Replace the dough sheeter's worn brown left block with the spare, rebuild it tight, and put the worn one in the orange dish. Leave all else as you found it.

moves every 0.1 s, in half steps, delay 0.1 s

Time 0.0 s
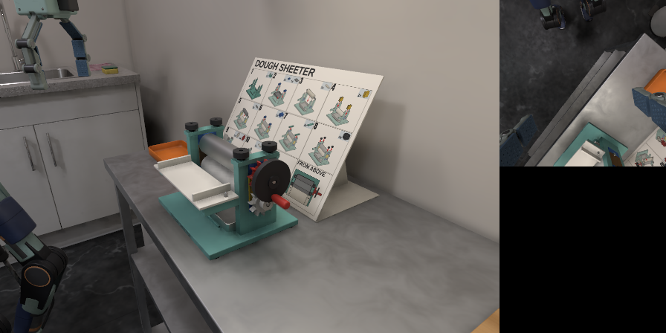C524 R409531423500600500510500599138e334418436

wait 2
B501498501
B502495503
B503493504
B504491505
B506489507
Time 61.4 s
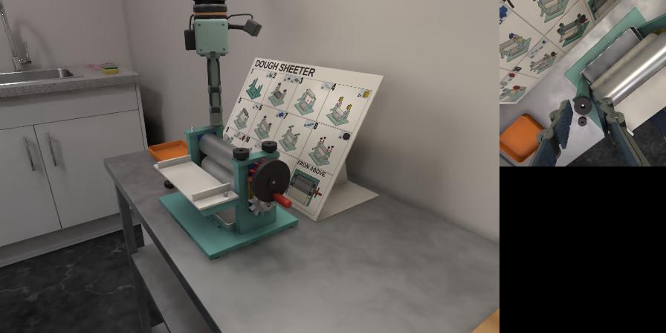C524 R484550427500600501503501400036e471444348

R500500500500610500500
R500500500500608500500
R500500500498610501500
R500500500501610502500
R500500500500610500500e478490510
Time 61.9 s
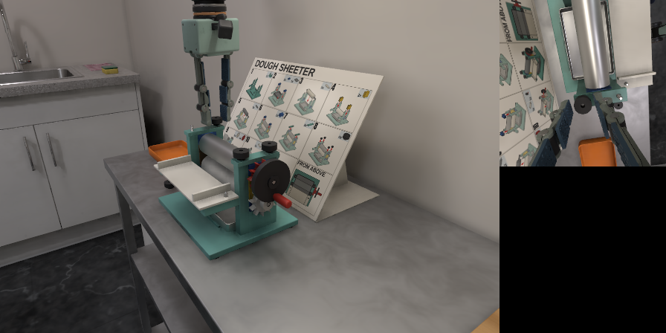C524 R484550428500600501411501455036e461439352

R501500497498610501500
R500500500500608500500
R500500500500612500500
R500500500500610500500
R500500500500610500500
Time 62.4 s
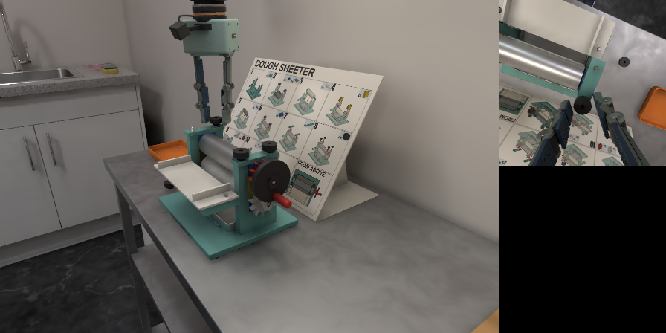C524 R484550427500600500412500547036e456438355

R500500500500608500500
R500500500500610500500
R500500500500612500500
R500500500500610500500
R500500500500608500500
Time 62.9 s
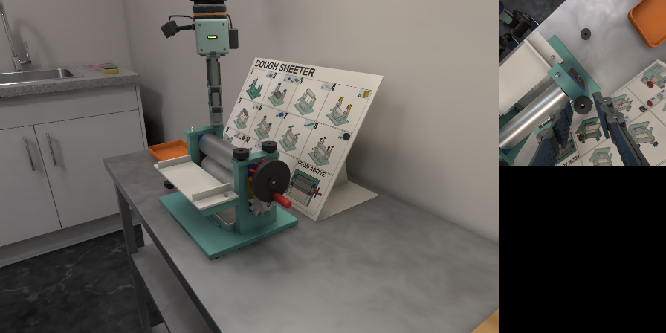C524 R484549427500600500495500600036e448436359

R500500500500610500500
R500500500500608500500
R500500500500610500500
R500500500500608500500
R500502500500608500500
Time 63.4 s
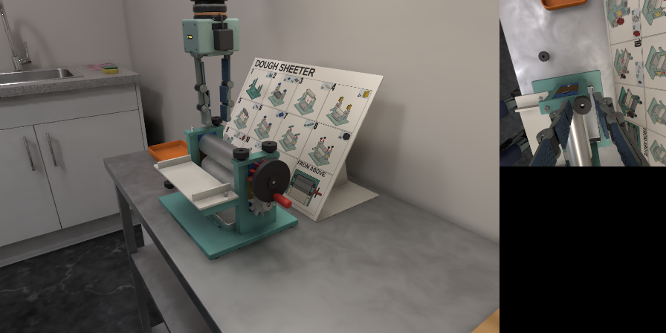C524 R484549428500600500589500546036e440437364

R500502500500612500500
R499500498500604500500e483502510
R499500498500562500500
hold
R501500502500502500500
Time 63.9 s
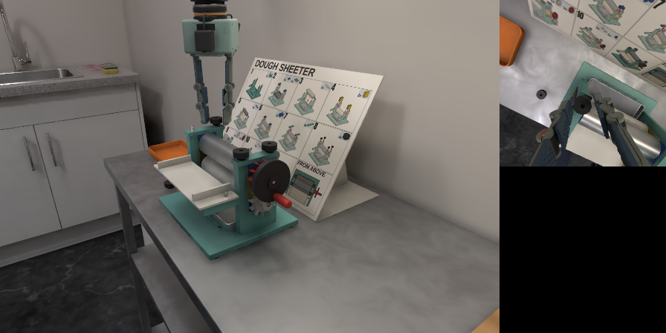C524 R484549427500600500597500477036e436437367

hold
R500500500500500500464
R499500498500498500500
R500500500500494500500
R500500500500476500500
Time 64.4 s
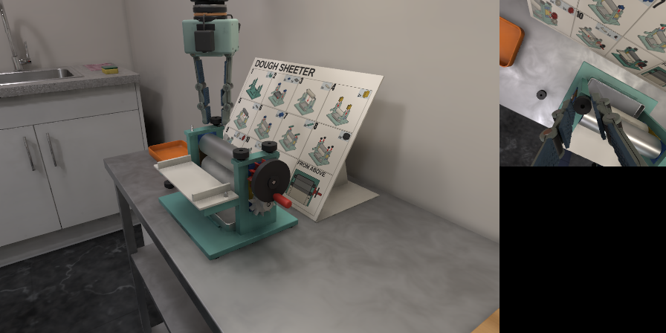C524 R484550427500600500597500477027e436437367

R500500500500452500500
R500500500500424500500
R500500500500400500500
R500500500500390500500
R500498500500392500500
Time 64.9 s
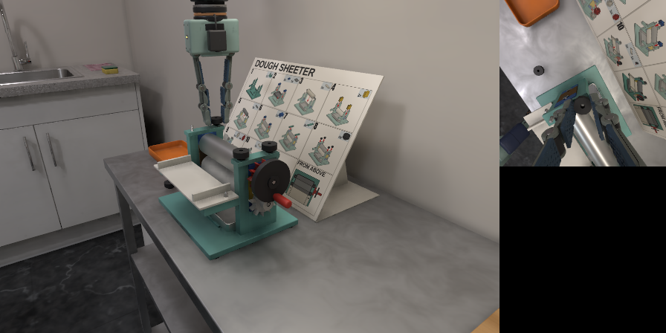C524 R484550427500600500591500542026e440437365

R500498500500394500500
R500498500500390500500
R500498500500390500500
R500498500500388500500
R500498500500390500500
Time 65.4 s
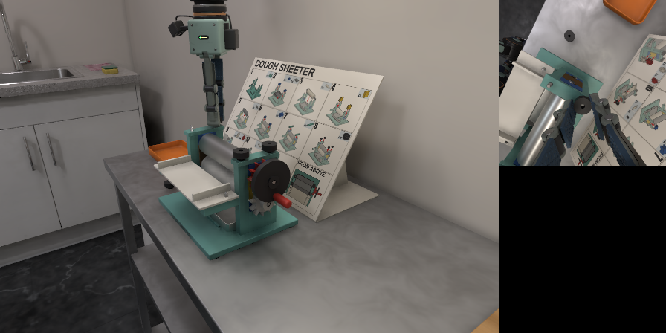C524 R484550427500600500499500600026e448436360

R500498500500390500500
R500498500500392500500
R500498500500390500500
R500498500500390500500
R500498500500392500500
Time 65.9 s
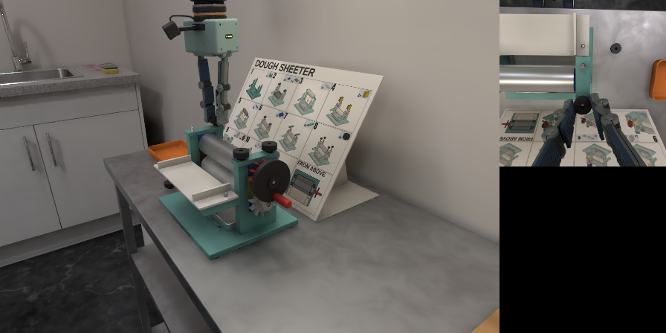C524 R484550427500600500413500549026e454437356

R500498500500392500500
R500498500500388500500e533508481
R500498500502390499500
R500498500502392499500
R500498500500390500500
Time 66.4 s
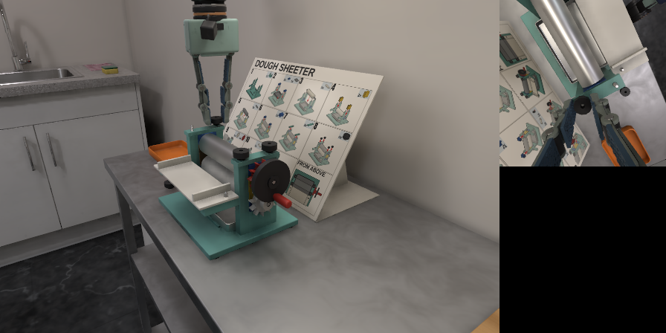C524 R484550427500600500409500459026e461439353

R500498500500390500500
R500498500502392499500
R500498500502392499500
R500498500502390499500
R500496500502396499500
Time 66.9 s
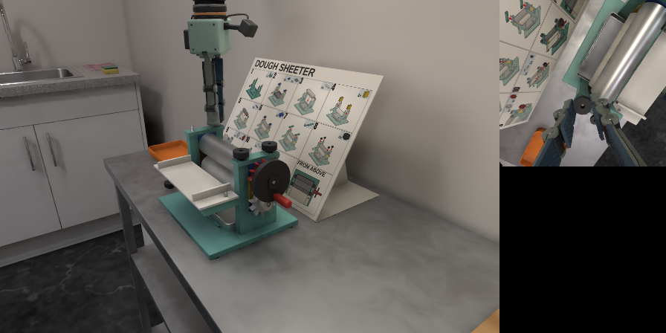C524 R484550427500600500500500400026e470444349

R500496500502436499500
hold
hold
hold
R501496502502500499510
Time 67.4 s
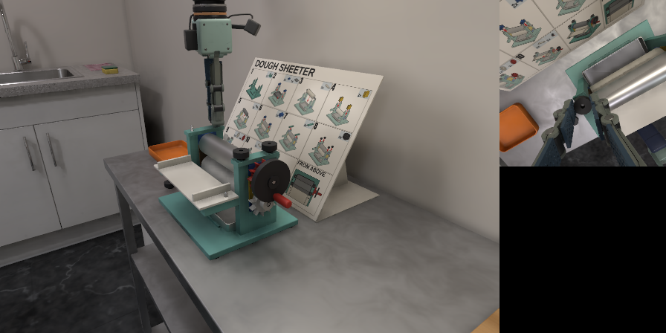C524 R484550427500600500528500404026e472445348

R501498502503504501500
R500500500501524502500
R499502498498550501500
R499500498500578500500
R497500499500598500500
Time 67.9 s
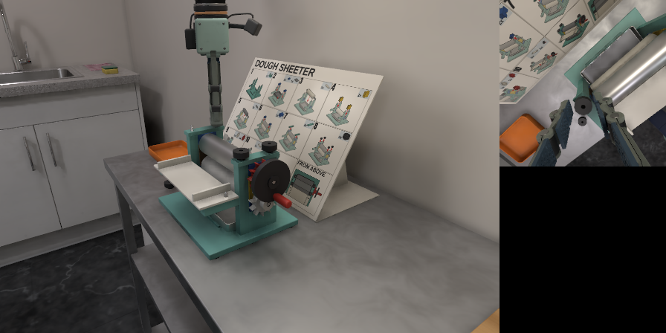C524 R484549428500600500501500400036e471444348

R500500500500606500500e476488511
R501500502500610500500
R500500500498608501500
R500500500500610500500
R500500500500608500500
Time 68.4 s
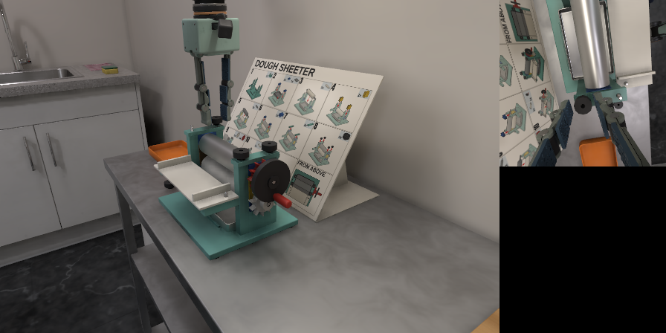C524 R484549428501600500410501456036e462439352

R499500498500610500500
R500500500500610500500
R500500500500610500500
R500500500500610500500
R500500500500610500500
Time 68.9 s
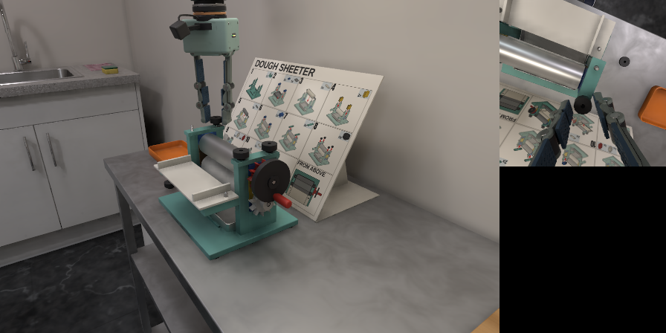C524 R484549428501600500417501555036e454437356

R500500500501610502500
R500500500501610502500
R500500500500610500500
R500500500500612500500
R500500500500612500500
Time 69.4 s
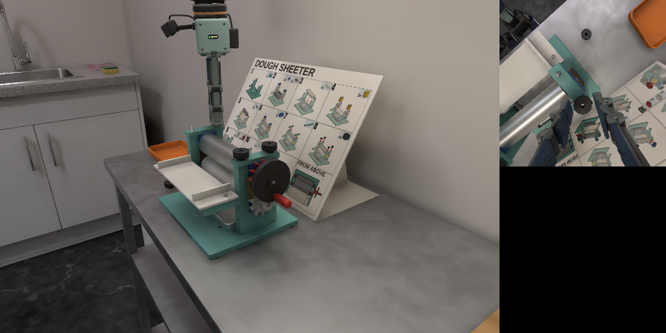C524 R484549428500600500496500600036e448436359

R500500500498608501500
R500500500500608500500
R500502500500610500500e480500509
R499500498500608500500
R500500500500612500500
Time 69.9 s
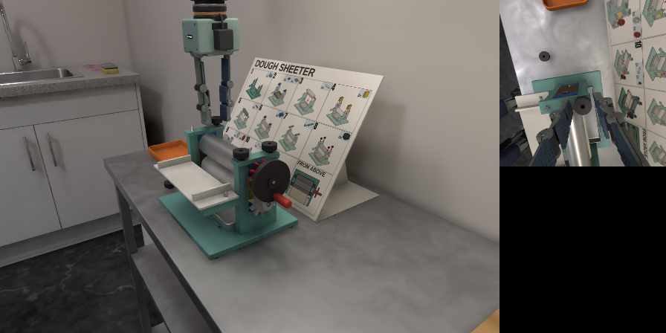C524 R484549427500600500589500546036e441436364

R498500501500612500500
R500500500498602501500
R502500499500560500500
R500500500500520500500
hold
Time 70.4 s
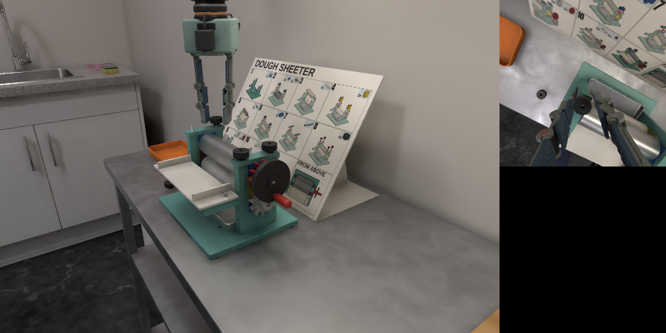C524 R484549428500600500597500477036e436437367

hold
R500502500500498500464
R500500500500492500500
R502500499500464500500
R500500500500432500500
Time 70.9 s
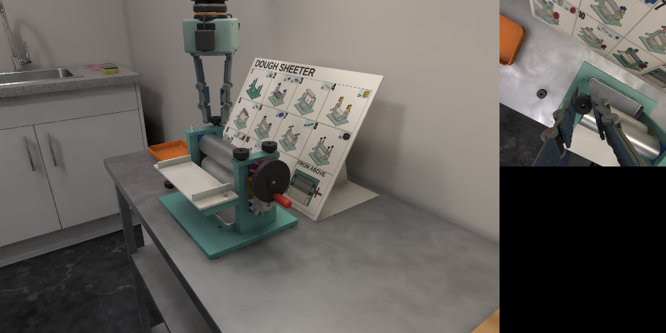C524 R484549428500600500599500488025e437437366

R500498500500408500500
R500498500500396500500
R500498500502392499500
R500498500500390500500
R500498500500390500500
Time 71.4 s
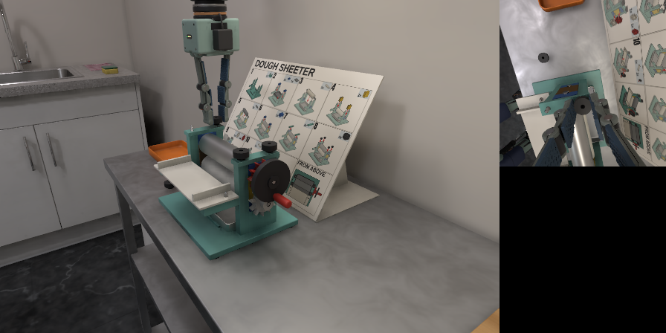C524 R484549428500600500574500567024e442437363

R500498500502390499500
R500498500500390500500
R500496500500392500500
R500496500500392500500
R500496500500390500500
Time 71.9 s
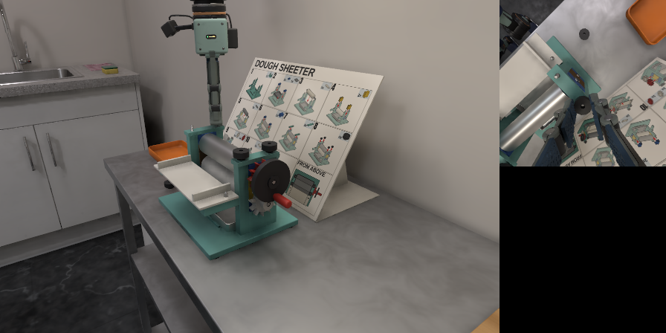C524 R484549427501600500469500595024e449436359

R500496500500388500500
R500496500500392500500e531504482
R500496500500392500500
R500496500500390500500
R500494500500390500500
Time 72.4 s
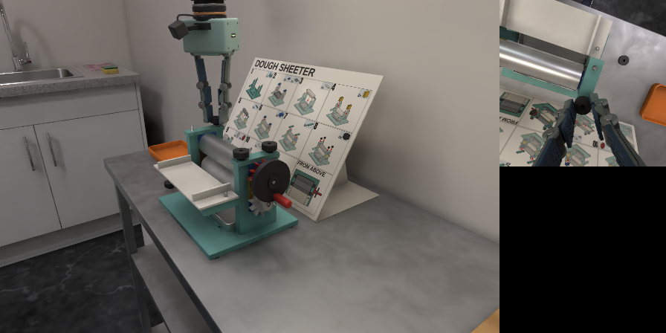C524 R484549427500600500405500530024e455437355

R500494500500390500500
R500494500500392500500
R500494500500392500500
R500494500500390500500
R500494500502388499500
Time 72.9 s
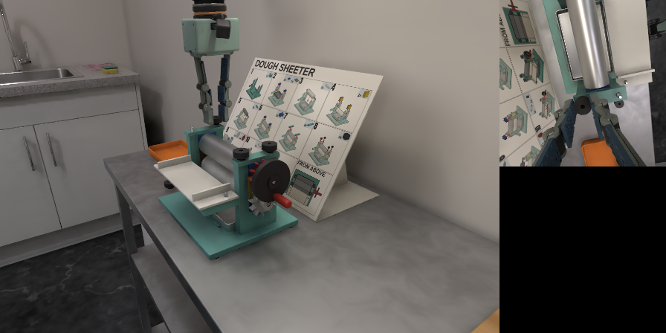C524 R484549427500600500426500432024e463440352

R498492501502392499500
R498492501500390500500
R500498500500390500500
R500502500500398500500e535522485
R500502500500438500500
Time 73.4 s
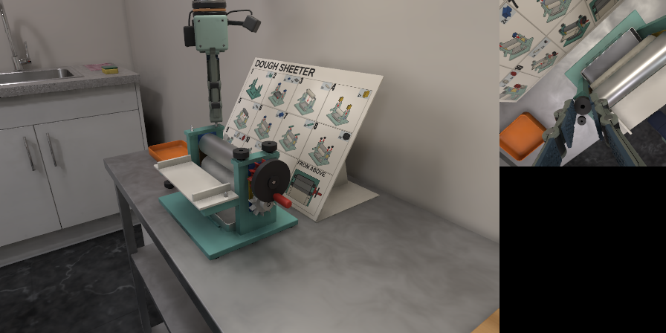C524 R484548428500600500520500402024e470443348

R500502500501478502500
hold
R499500498500500500500
R500498500
R498482501500504500500
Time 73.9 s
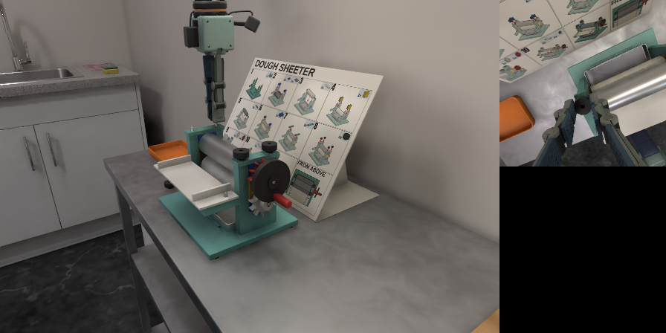C524 R484548428500600501539500408024e473445347

R498466505500512500500
R496466521500538500500
R491480537498566501500
R486504549498586501500
R485524554500600500500
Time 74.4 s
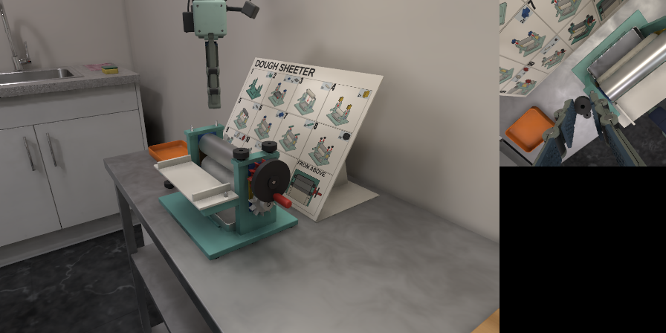C524 R482542433500600500503500400024e470444350

R487542551500604500500
R490552543500602500500
R492560534502604499500
R494562526502602499500
R495566519502606499500
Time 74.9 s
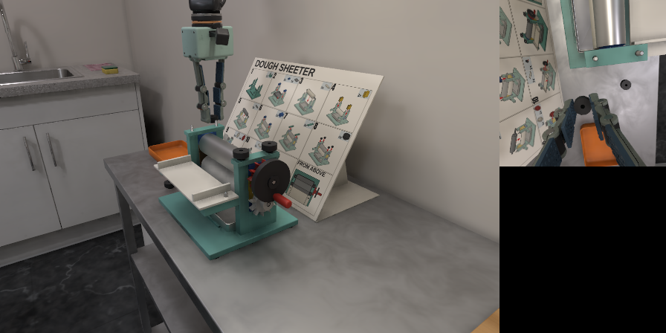C524 R480557446500600500413500451024e462452367

R495564516500602500500
R495568512500604500500
R497568511500604500500
R499566507502602499500
R499566503502600499500e487530530
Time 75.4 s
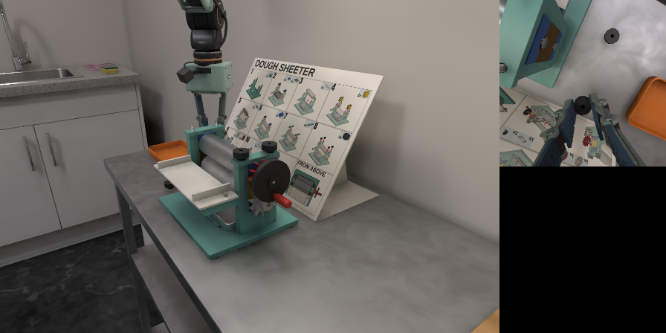C524 R479575449500600500411500545024e457460377

R498562501500588500500
R499554503500568500500
R500542500500538500500
R500532500502514499500
R500518500
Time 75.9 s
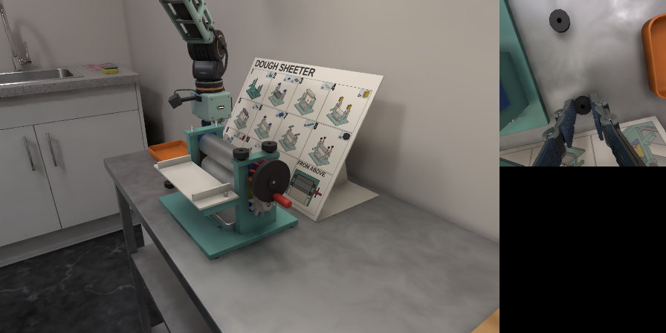C524 R479589450500600500446500584024e455467383

R500504500500500500500
hold
hold
R500502500500500500512
hold
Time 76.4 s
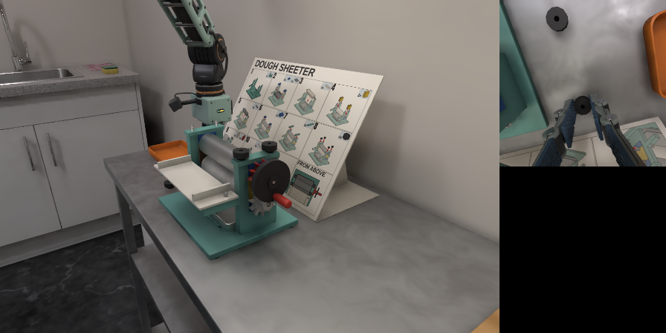C524 R479589450500600500446500584024e455467383

hold
R498500501
R500496500
R500480500
R505460497
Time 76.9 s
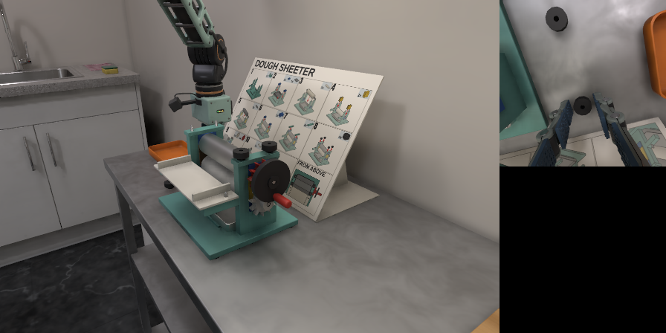C524 R479589450500600500446500584037e455467383

R521440488
R540430477500506500500
R555422467500534500500
R560420459498566501500
R561420450498590501500
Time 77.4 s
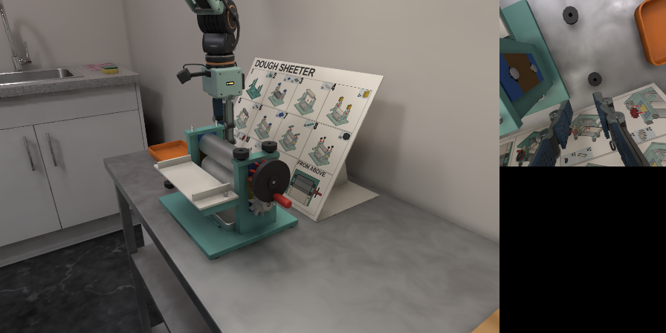C524 R488571444501600501462500592037e456457376

R557424443498600501500
R546432431500604500500
R536438418500606500500
R530446407498608501500
R525458401498604501500
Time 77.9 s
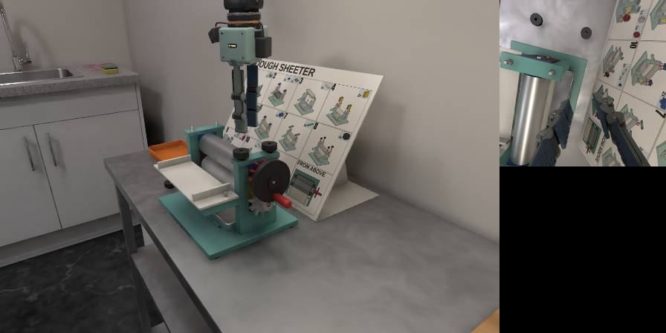C524 R501550421500600501563499577037e450439362

R524468397498604501500
R524474397498602501500
R530480398498602501500
R529488408498590501500
R523498432498560501500
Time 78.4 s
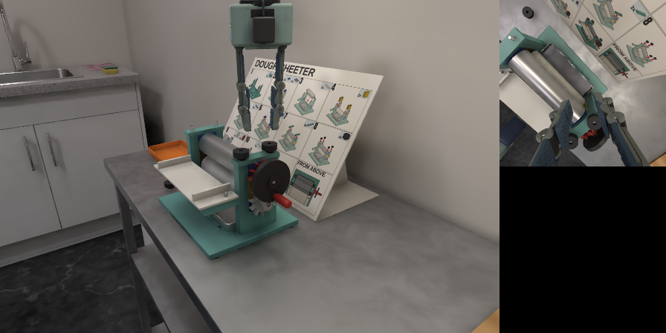C524 R507544396500600501600500500037e445431353

R516506459498528501500
R509508479497512499500
R503504494497502499500
R500500500
hold
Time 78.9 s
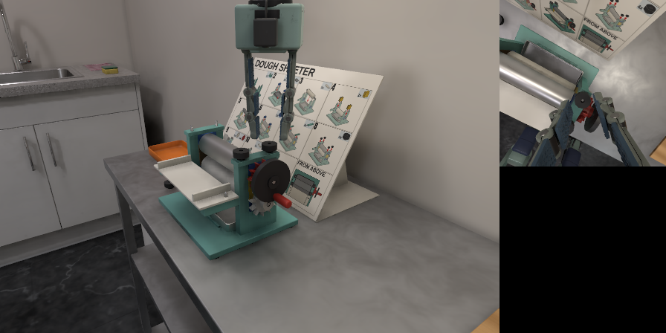C524 R510545388500600500598500479037e444429350

R500502500
R500512500
R500522500
R500524500
R499522498
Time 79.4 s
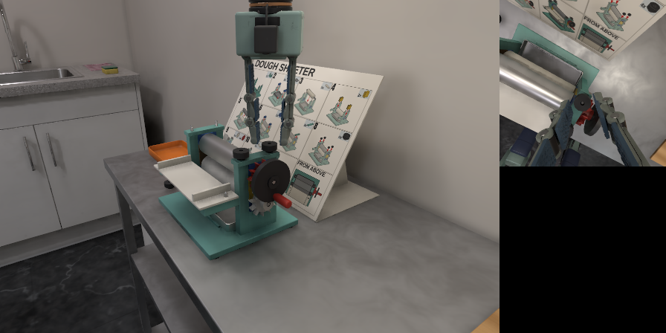C524 R510548388500600500598500479037e446430352

R500514500
hold
hold
hold
R498498501500500500464
R498500501500496500500
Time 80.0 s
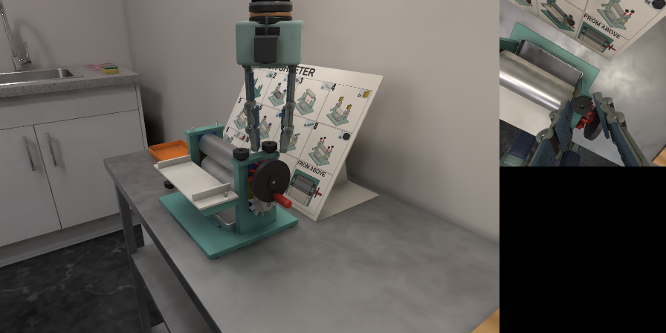C524 R510550388500600500598500479036e446431352

R500500500500476500500
R500500500500452500500
R500500500500424500500
R500500500500402500500
R500500500500392500500
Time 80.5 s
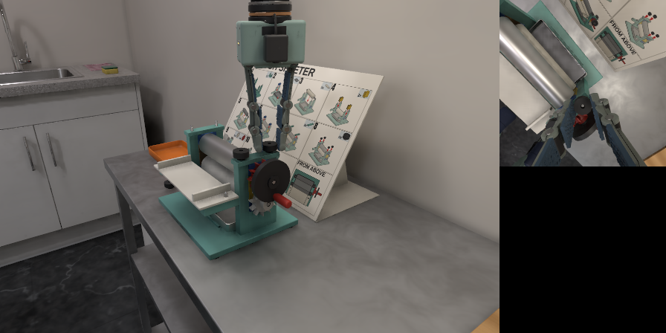C524 R509550388500600500594500534026e448430349

R500500500500390500500
R500500500500390500500
R500500500500392500500
R500500500500392500500
R500500500500388500500
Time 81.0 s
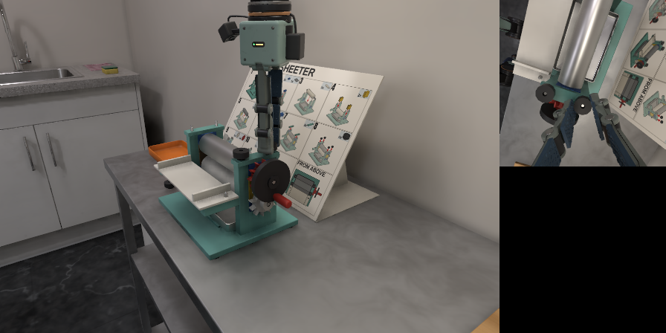C524 R509550388500600500528500596026e452430345

R500500500500390500500
R500500500500390500500
R501500502500390500500
R501500502500390500500
R501500502500392500500e521504477
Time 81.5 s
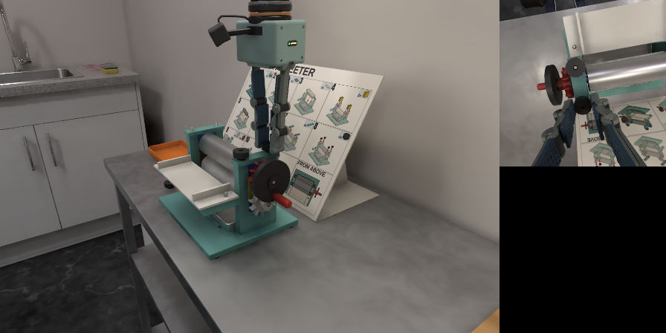C524 R509550388500600500424500565026e457430338

R501500502499390498500
R501500502499390498500
R501500502502392499500
R501500502502390499500
R501500502502390499500
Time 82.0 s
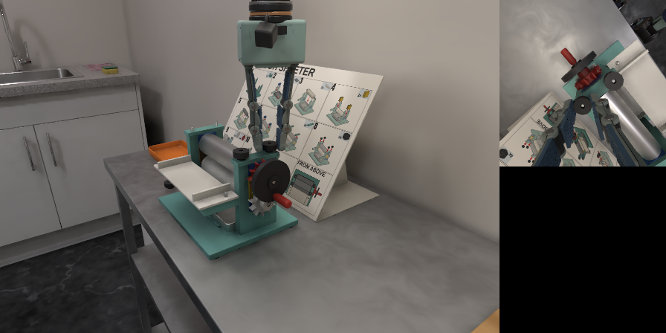C524 R510550387500600500403500476026e462431333

R501498502502392499500
R501498502502390499500
R501498502502392499500
R501498502502390499500
R501498502502388499500
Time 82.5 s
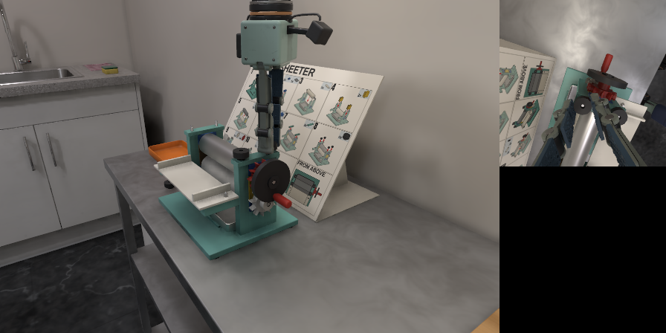C524 R510550388500600499481499402026e468434326

R501498502502396499500
R501498502502436499500
R501498502502476499500
hold
hold
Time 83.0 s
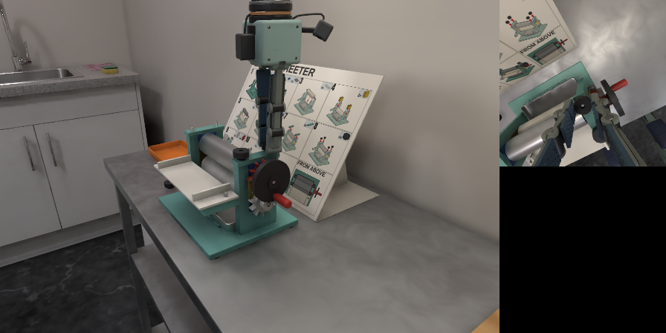C524 R510550388500600499532499405026e472435323

R501498502503502501510
R501498502503508501500
R500498500502526499500
R497502499500548500500
R497502499500578500500
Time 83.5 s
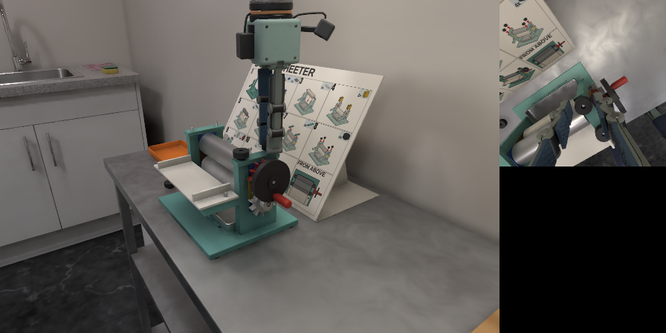C524 R510550388500600500519500402036e471435323

R500500500500600500500
R500500500500608500500
R500500500500610500500
R500500500500610500500
R500500500500608500500
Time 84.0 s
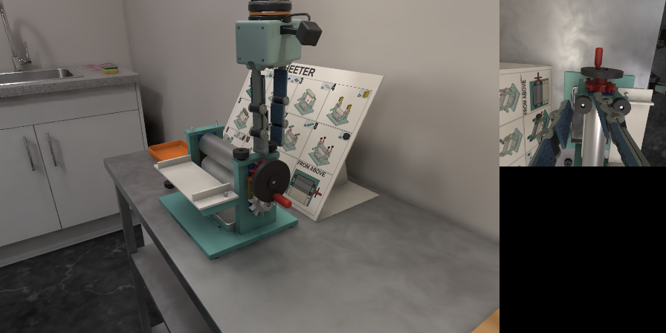C524 R510550388500600500423500436036e464431330

R500500500500610500500
R500500500500608500500
R500500500500608500500
R500500500501610502500
R500500500501610502500
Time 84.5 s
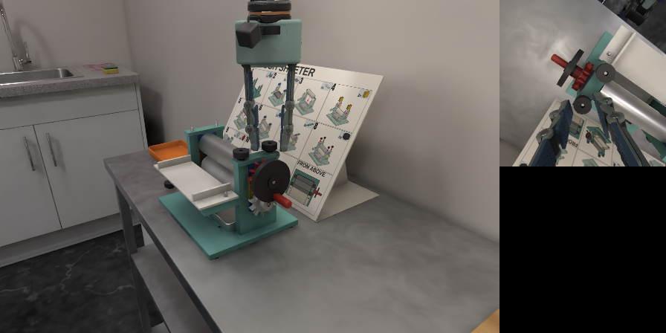C524 R509550388501600500403501524036e459430335

R500500500500610500500
R500500500500608500500
R500500500500610500500
R500500500498612501500
R500500500500608500500e490500515
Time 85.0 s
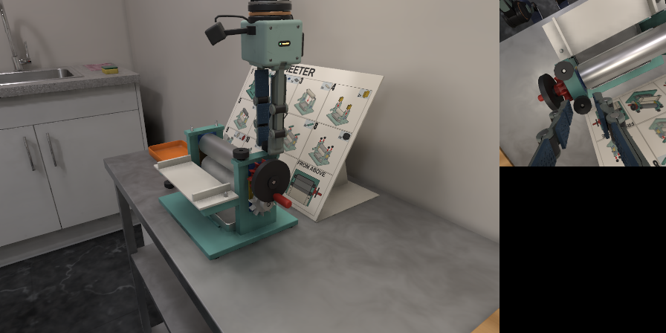C524 R510550388500600500473500596036e455430341

R500500500500608500500
R501500497500612500500
R500500500500608500500
R500500500500608500500
R500500500500610500500
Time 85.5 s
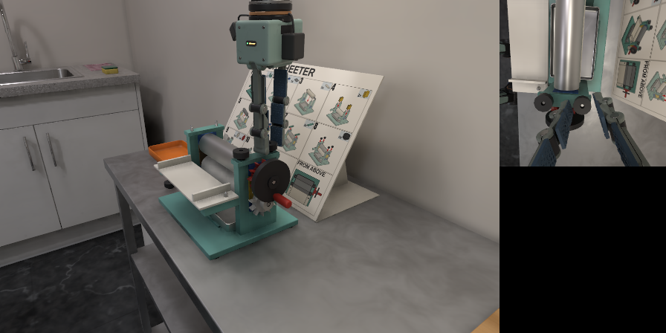C524 R510550388500600500569500573036e451430345

R500502500500612500500
R499502498500610500500
R499500498500602500500
R500498500500562500500
hold
